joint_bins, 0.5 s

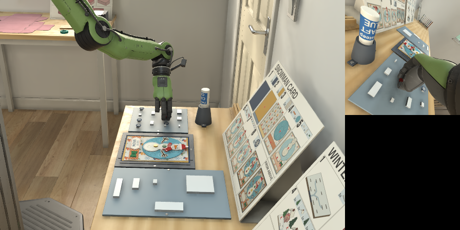R joints 12 27 57 -97 132, 337 -472 15, 0 1 -100, -82 -58 -1, 9, tips 14 34 125, 24 58 125, 6 57 125, -10 40 66. Torso joints 854. Base. Camera -720 -1145 645, 76 47 -45, 53 -85 2

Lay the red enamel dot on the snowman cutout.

128 128 128 128 128 0 129 133 126 128 126 128 128 126 127 128 128 126 128 128 128 128
